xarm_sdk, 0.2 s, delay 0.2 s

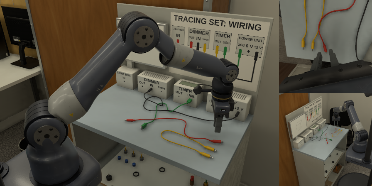R 516 -355 73, 0 0 -100, 90 44 0, 25. Base. Camera -305 -578 663, 72 50 -48, 55 -83 -3
arm.set_servo_cartesian([515.8, -354.7, 73.1, -180.0, -0.1, 116.0])
arm.set_gripper_position(193)
base.move(0.0, 0.0, 0.0)

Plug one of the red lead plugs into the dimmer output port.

arm.set_servo_cartesian([515.3, -356.3, 59.7, -179.9, -0.1, 115.0])
base.move(0.2, -0.1, 0.0)
